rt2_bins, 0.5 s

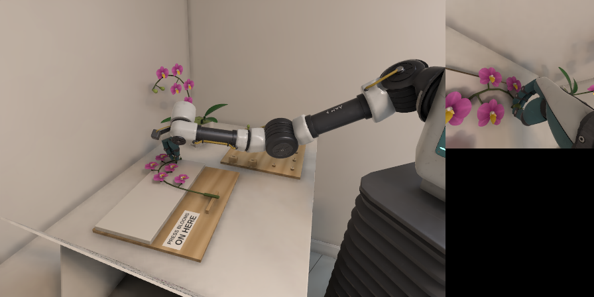R 530 -614 862, -17 -5 -98, 41 -91 -3, 5, tips 16 36 124, 24 55 125, 6 56 124, -10 43 56, -22 42 50. Base. Camera 659 228 1333, -32 -83 -46, -94 35 2

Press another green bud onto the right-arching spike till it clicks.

0 128 127 130 128 128 128 255 128 128 128 128 128 128 128 128 128 128 128 128 128 128 128 128 128 128
